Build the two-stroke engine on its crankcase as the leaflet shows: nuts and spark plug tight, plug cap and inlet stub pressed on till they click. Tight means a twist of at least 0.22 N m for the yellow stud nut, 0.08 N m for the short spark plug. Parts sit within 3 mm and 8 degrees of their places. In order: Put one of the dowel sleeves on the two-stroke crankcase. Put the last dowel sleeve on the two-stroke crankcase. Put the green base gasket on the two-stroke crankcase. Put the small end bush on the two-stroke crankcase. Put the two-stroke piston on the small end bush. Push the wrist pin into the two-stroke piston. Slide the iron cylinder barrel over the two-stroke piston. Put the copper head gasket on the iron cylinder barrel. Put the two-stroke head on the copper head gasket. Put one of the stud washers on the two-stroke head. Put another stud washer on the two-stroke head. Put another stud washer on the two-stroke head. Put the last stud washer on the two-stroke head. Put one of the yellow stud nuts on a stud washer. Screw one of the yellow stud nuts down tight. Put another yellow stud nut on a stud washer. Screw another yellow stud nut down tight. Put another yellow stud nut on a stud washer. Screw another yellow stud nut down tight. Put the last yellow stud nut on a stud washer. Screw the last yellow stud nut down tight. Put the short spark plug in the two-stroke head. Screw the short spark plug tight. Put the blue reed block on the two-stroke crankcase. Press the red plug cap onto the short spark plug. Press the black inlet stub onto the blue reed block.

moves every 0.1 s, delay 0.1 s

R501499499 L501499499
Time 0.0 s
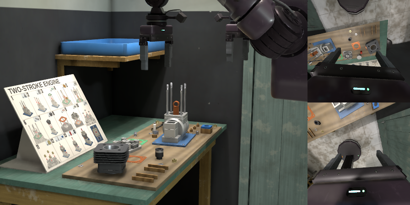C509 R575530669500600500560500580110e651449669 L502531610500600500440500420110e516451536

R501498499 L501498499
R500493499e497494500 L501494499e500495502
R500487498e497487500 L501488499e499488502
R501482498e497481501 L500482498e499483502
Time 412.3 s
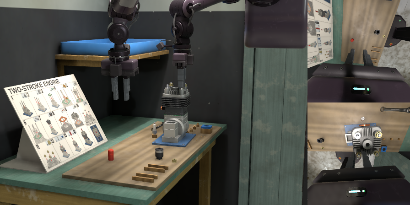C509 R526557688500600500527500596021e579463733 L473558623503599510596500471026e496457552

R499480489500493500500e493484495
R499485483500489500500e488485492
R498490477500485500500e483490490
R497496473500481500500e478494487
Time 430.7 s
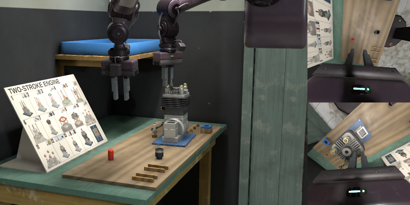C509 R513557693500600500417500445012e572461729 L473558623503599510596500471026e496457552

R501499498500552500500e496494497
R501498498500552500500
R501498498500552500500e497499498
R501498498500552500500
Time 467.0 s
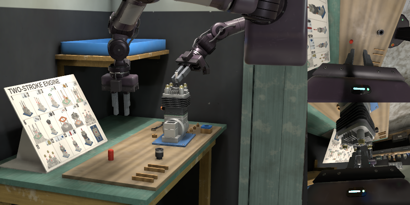C509 R520551696441559445568500427015e634484734 L473571623503599510596500471026e496470552

R501505499
R501504499
R501504498
R501504498
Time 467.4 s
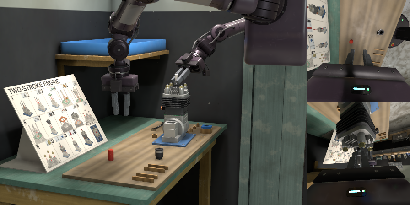C509 R520553696441559445568500427015e633484735 L473571623503599510596500471026e496470552

hold
hold
hold
hold
hold
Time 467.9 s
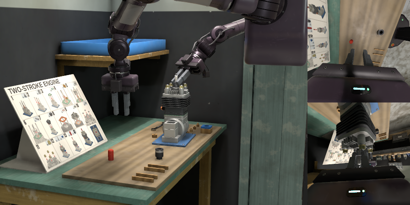C509 R520554696441559445568500427015e633484735 L473571623503599510596500471026e496470552

hold
hold
hold
hold
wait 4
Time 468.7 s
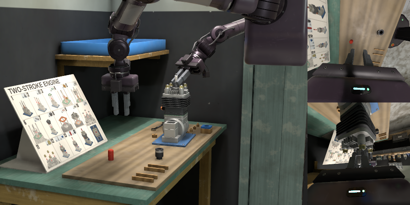C509 R520554696441559445568500427015e633484735 L473571623503599510596500471026e496470552

hold
hold
hold
hold
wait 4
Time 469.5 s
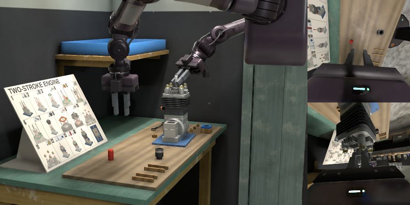C509 R520554696441559445568500427015e633484735 L473571623503599510596500471026e496470552

hold
hold
hold
hold
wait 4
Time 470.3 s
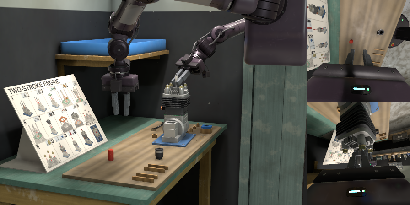C509 R520554696441559445568500427015e633484735 L473571623503599510596500471026e496470552

hold
hold
hold
hold
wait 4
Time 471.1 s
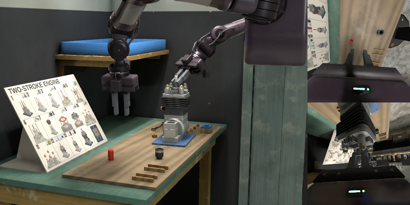C509 R520554696441559445568500427015e633484735 L473571623503599510596500471026e496470552

hold
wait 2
R501500499500501500510
hold
hold
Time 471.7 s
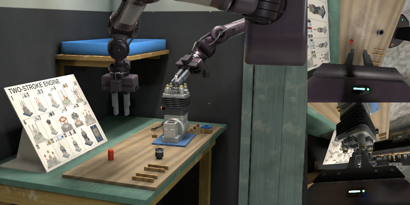C509 R520554696440559445568500427015e633484735 L473571623503599510596500471026e496470552

hold
hold
R501499498
hold
hold
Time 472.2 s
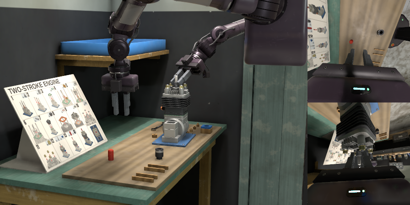C509 R520555696440559445568500426025e633484735 L473571623503599510596500471026e496470552

R502498500
R506494504
R510489508
R513486510
R515485511
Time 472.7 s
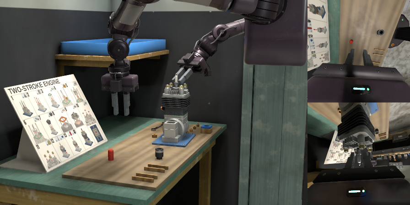C509 R522553697440559445568500426025e637484733 L473571623503599510596500471026e496470552

R513487510
R510490508
R506494504
hold
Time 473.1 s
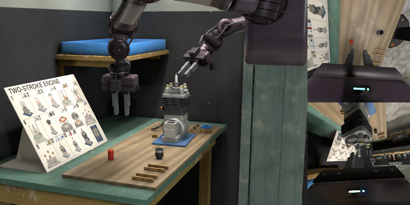C509 R527548703440559445568500426025e643485730 L473570623503599510596500471026e496470552

hold
hold
hold
R501497499 L501497499
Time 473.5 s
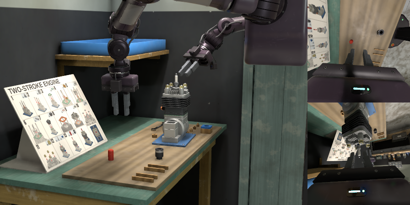C509 R528547703440559445568500427025e644485730 L473571623503599510596500471026e496470552

R501492499e496494502 L501492499e500494502
R501485498e496485502 L501485499e500486502
R501478498e496479502 L501479498e500480502
R501474498e497478502 L501475498e500477502
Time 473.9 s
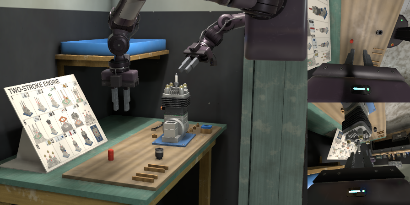C509 R528542703440559445568500427025e644482730 L473566623503599510596500471026e496466552

R501472499e497477502 L500472499e500476502
R501474499e497477502 L501475499e500478502
R501477499e496478502 L501477499e500479502
R500479498e496478502 L501479498e500480503
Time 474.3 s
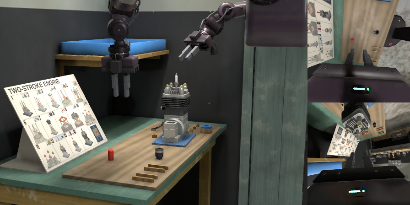C509 R528530704440559445568500427025e644473730 L473554623503599510596500471026e496456551

R500480498e496479502 L500481498e500481503
R501480498e496480502 L500481499e500482503
R501481499e496480502 L501481499e499482503
R501486499e495479503 L501486499e499484503
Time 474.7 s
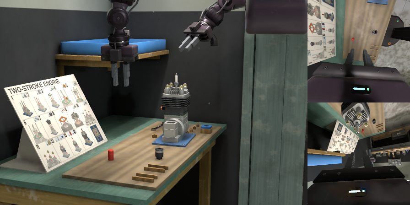C509 R528522703440559445568500427025e644463730 L473545623503599510596500471026e496447552

L501494499
R501499498 L501499498
hold
hold
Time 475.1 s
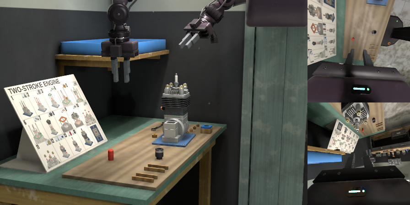C509 R528519703440559445568500427025e644458730 L473543623503599510596500471026e496442552

hold
R500506495506490494500
R499514492513481489500
R496519491517477487500
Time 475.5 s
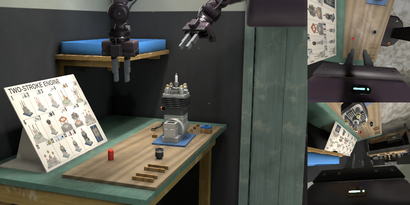C509 R528521702450565443575501434025e640457732 L474543623503599510596500471026e496442552

R496520491519475487500
R497519491521475489500
R497518492522475492500
R497517493522475494500e439483497
